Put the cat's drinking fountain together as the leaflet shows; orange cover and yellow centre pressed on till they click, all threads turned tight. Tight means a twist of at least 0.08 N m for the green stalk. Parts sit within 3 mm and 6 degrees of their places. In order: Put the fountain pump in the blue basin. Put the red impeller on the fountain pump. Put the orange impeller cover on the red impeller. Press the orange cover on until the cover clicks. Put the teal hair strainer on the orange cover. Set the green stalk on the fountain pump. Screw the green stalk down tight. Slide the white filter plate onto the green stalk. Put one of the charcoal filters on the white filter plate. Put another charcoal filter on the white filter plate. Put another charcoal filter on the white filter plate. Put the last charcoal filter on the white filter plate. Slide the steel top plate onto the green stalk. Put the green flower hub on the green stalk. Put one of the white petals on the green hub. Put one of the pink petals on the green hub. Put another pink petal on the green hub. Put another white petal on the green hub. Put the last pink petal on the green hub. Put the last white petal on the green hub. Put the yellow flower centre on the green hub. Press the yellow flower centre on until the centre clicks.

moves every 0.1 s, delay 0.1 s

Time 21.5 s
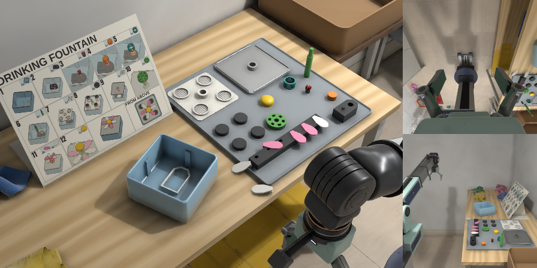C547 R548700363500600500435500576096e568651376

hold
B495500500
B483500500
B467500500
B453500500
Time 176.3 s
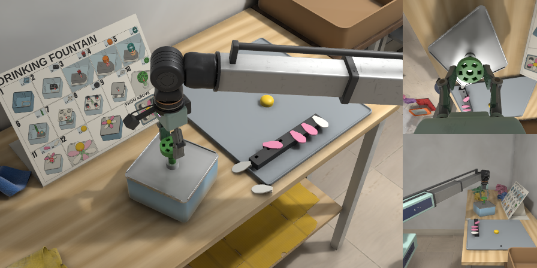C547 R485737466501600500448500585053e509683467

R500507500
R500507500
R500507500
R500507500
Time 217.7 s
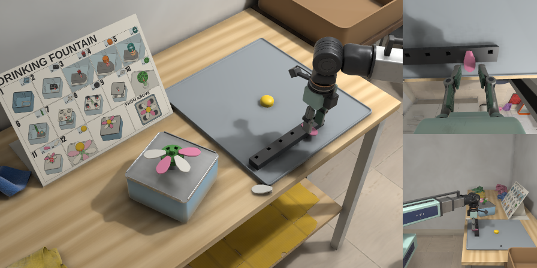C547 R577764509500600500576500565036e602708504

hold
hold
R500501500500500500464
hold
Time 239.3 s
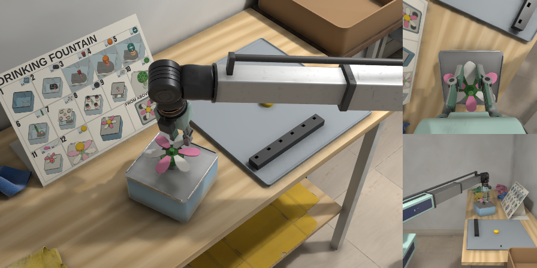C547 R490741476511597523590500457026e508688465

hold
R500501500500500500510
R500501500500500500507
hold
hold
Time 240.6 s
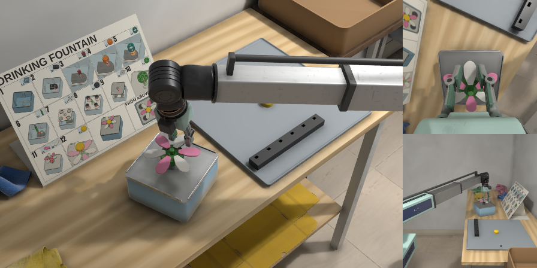C547 R490742476511597523590500457028e508689465

hold
hold
R500500500500501500500
R501500500500503500500
R501500499500505500500
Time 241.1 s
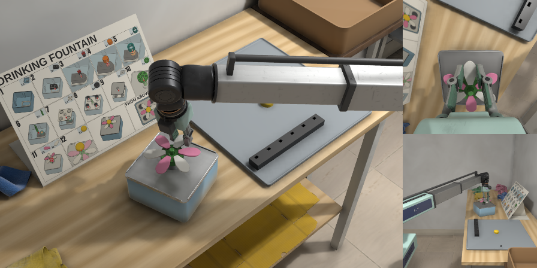C547 R490742476511597523590500456026e508689465

R502500499500506500500
hold
R501500499500503500500
hold
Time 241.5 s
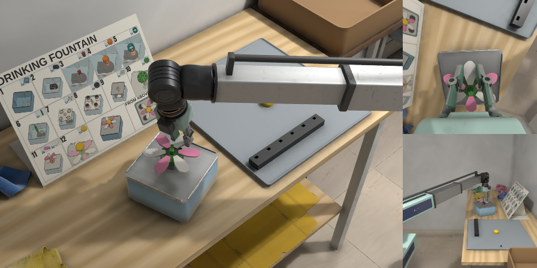C547 R490742476513597523588500452026e508689465

hold
R500500500
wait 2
R500500500500499500500
R500500500500498500500
hold
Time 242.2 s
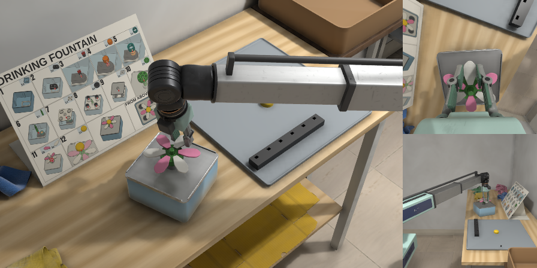C547 R490742476513597523587500451026e508689465

hold
hold
R499500500500500500510
R499500500500500500507
hold
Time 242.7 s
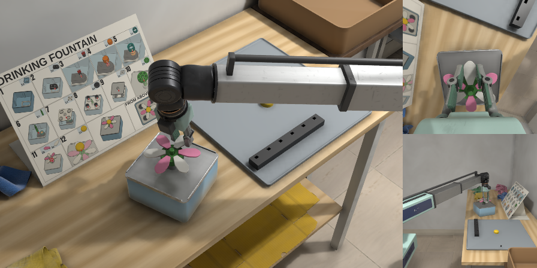C547 R490742476512597523588500452026e508689465

hold
hold
hold
R500486500499500500500
R502475502498500501503
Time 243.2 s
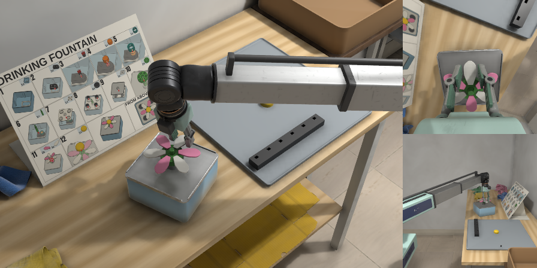C547 R490742476512597523588500452033e508689465

R515477516497499501500
R529490532496498502506
R541505546495497502500
R547514552495496502500
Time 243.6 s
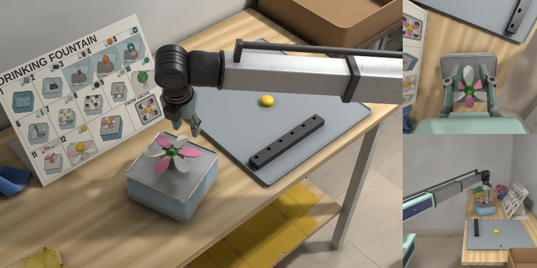C547 R495736481511597520588499453039e511683469

R549519554495496502503
R549522554495496502506
R549523555495497502500
R549523555494497502500
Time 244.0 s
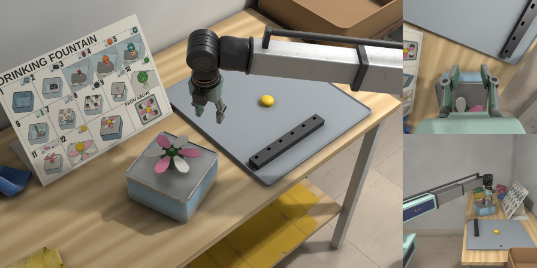C547 R509741498508599515590499457045e527687486

R549524555494497502500
R549523555495496503505
R549523555495496503500
R549523555495496503503
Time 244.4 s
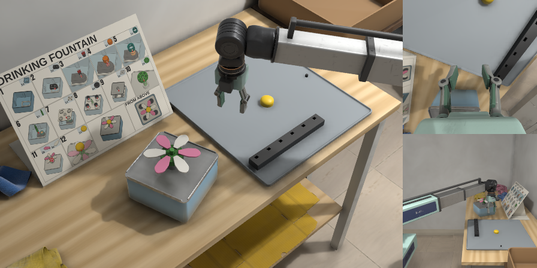C547 R524749515505599509592499460050e544693504

R549523555495496502500
R548523555495497502500
R547523553495497502500
R544524549496497502500
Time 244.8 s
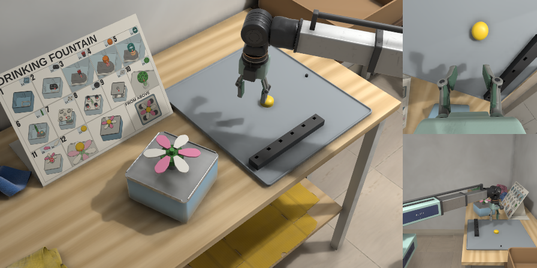C547 R539756531502600503593499464053e560699521

R534525537497497502500
R521523523498498501503
R510517511
R504510505500500500500
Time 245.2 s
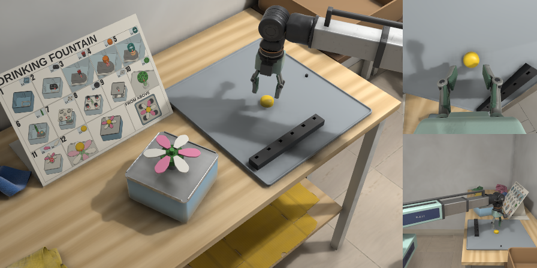C547 R549764543500600500594500467054e572707534

hold
hold
R500500500
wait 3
R501507499
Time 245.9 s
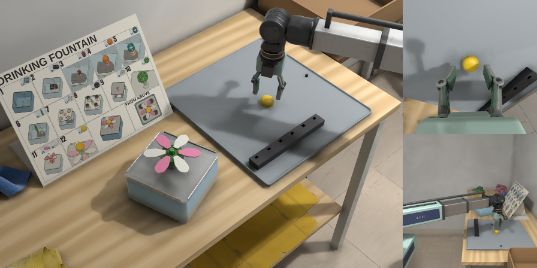C547 R549765543500600500594500467056e573708535

R502515499
R502519499
R501518500
R500512500500500501500
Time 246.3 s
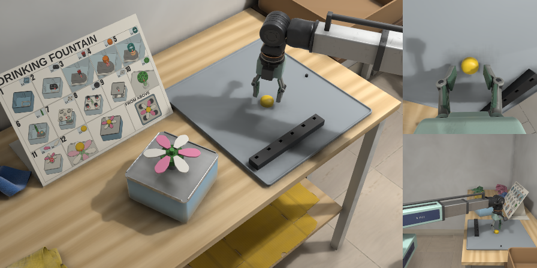C547 R550768543500600500594500467056e573710535

hold
R500503500
R500501500500500500460
R500500500500500500460
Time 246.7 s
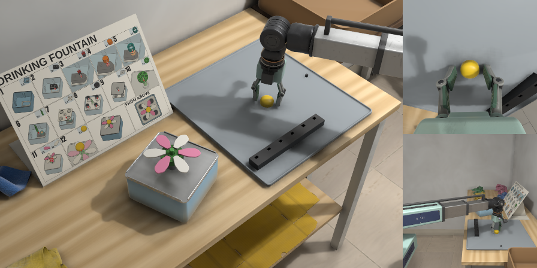C547 R550771543500600500594500467056e573713534

R500500500500500500460
R500500500500500500460
R500500500500500500490
R500500500500500500490
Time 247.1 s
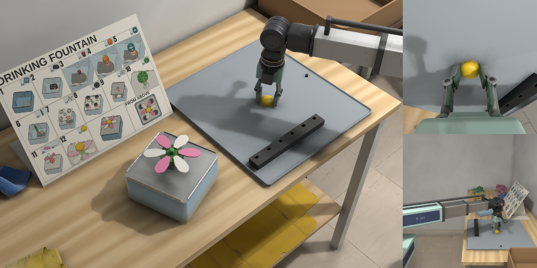C547 R550771543500600500594500467038e573713535

R500500500500500500490
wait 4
R498488497
R493476492
R483466480500499500500
R472464467
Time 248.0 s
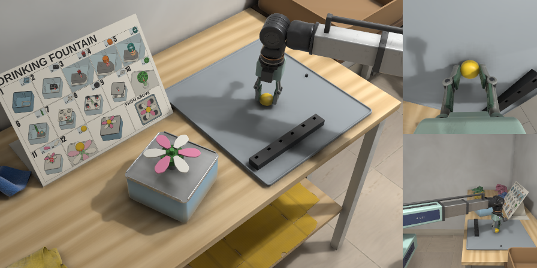C547 R548766541500600500594500467038e572709533

R462467456500498500500
R457471449
R454474446500498500500
R454476445500498500500
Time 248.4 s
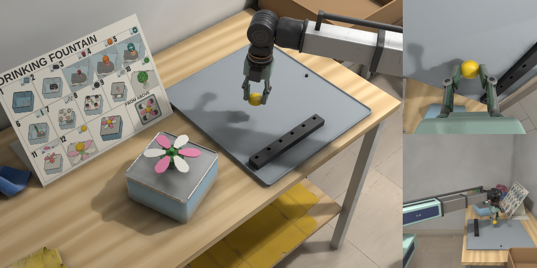C547 R538757529500600500595500468038e564702524

R453477445500498500500
R453476445500498500500
R453476445499498500500
R453477445499498500500
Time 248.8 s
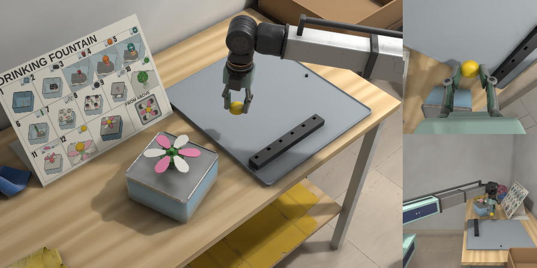C547 R524750512500600501596500470038e550695510

R453477445499498500500
R454476444500497500500
R454476444
R454477445500498500500
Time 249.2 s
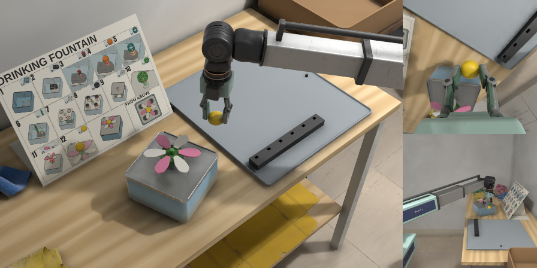C547 R509743496500600500596500473038e536689495

R453477445500498500500
R453477445
R454478446500498500500
R457482449499498500500
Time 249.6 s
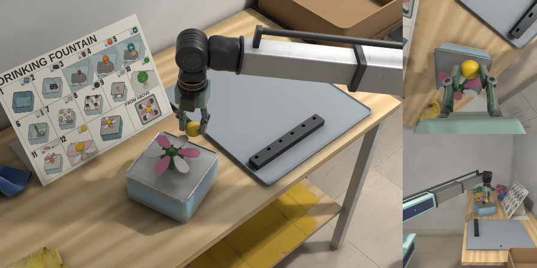C547 R494735477500600501597500475038e518681476

R467492461
R478502474
R489507487
R496506494500499501500
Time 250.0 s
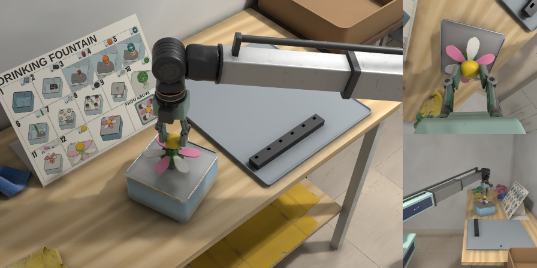C547 R485733467501600500597499476038e510679469

hold
hold
R500500500500500500500
hold
hold
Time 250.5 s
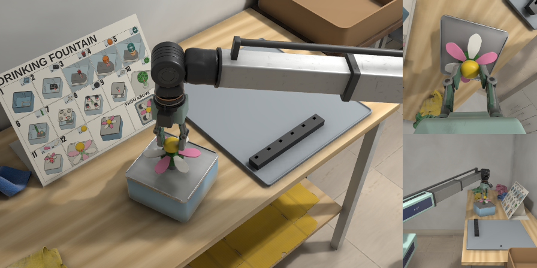C547 R485734466500600500597500477038e510680467

R500502500
R499505501
R499507501
R499508501
R500507500
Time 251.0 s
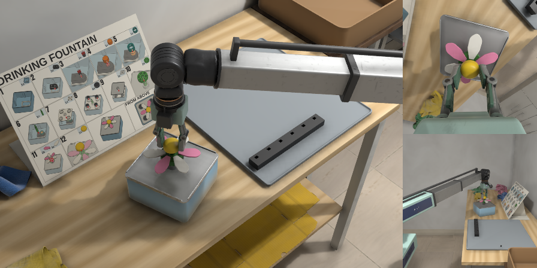C547 R485735466500600500597500477038e509681467

R500507500
R500507500
R500507500
R500508500
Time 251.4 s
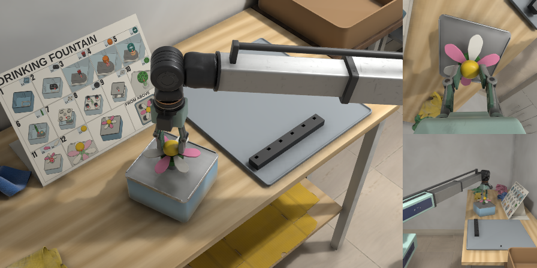C547 R485738466500600500597500477038e509684467

hold
hold
hold
R500502501500500500515
hold
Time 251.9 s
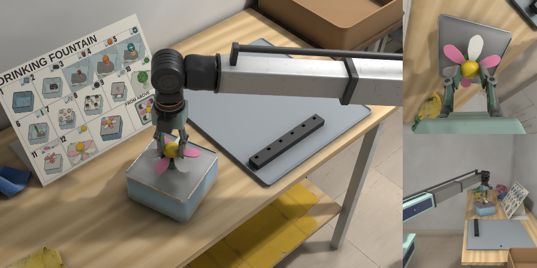C547 R485739466500600500597500477038e509684467

hold
hold
hold
hold
R500498499
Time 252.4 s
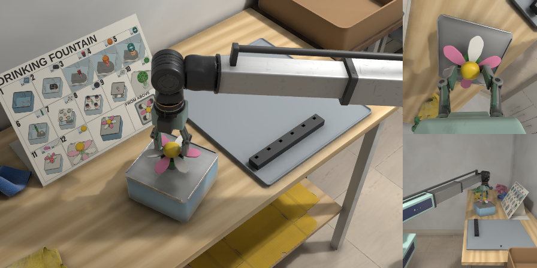C547 R485739466500600500597500477054e509685468

R500492499
R500487500
R500485500
R500488501
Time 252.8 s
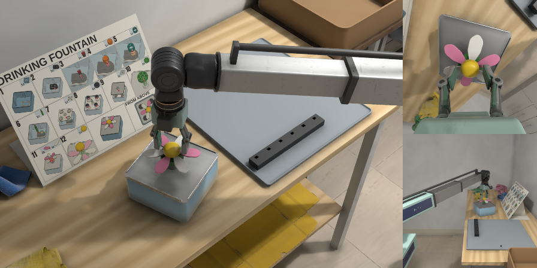C547 R485737466500600500597500477054e509683467

hold
R500497500
R500499500
R500499500500500499460
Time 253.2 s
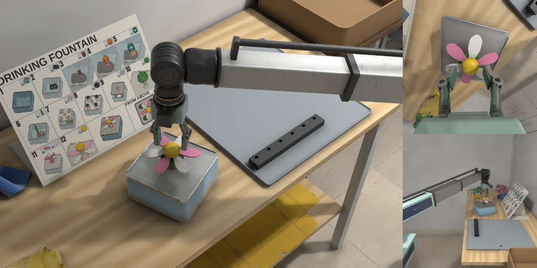C547 R485735466500600500597500477054e509681468

R500500500500500500460
R500500500500500500460
R500500500500500500460
R500500500500500500471
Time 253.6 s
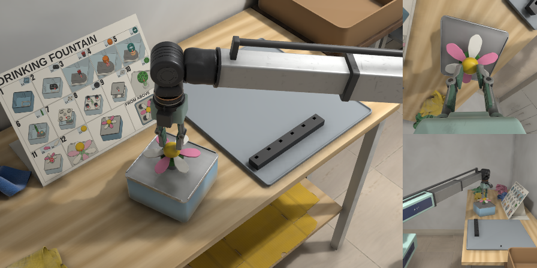C547 R485734466500600500597500477008e509681468

hold
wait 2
R500501500
R500502500
R500504500
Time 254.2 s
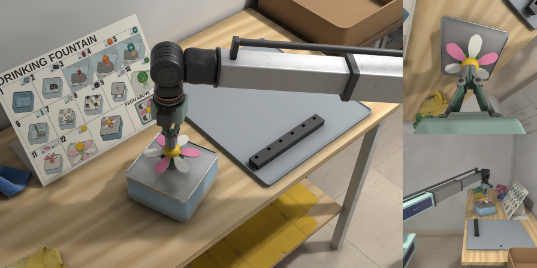C547 R485735466500600500597500477000e509681468

R500505500
R500506500
R500508500
R500511500
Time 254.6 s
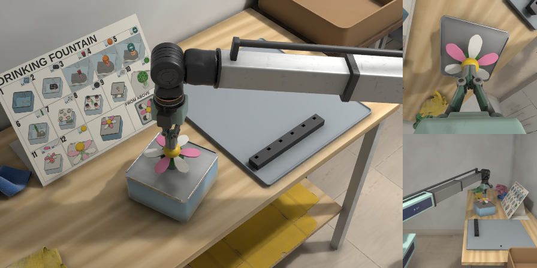C547 R485735466500600500597500477000e509681468

R500513500
R500515500
R500516500
R499518500
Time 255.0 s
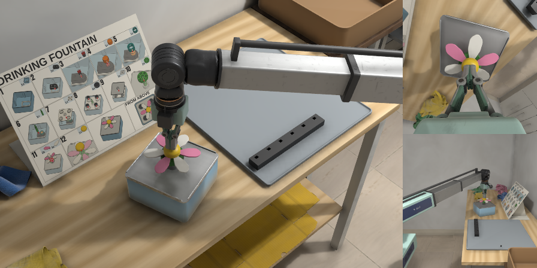C547 R485735466499600500597500477000e509682468

hold
R499516500
R500512500
R500507500
R500503500
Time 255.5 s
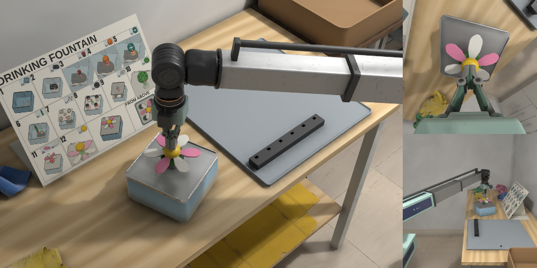C547 R485735466499600500597501477000e509682468

R500500500
hold
hold
R500500500
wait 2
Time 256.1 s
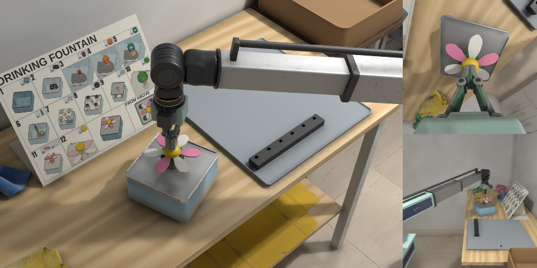C547 R485735466500600500597500477000e509681468

R500488500
R501475501500500500510
R505458507500500500509
R512450515500500500537
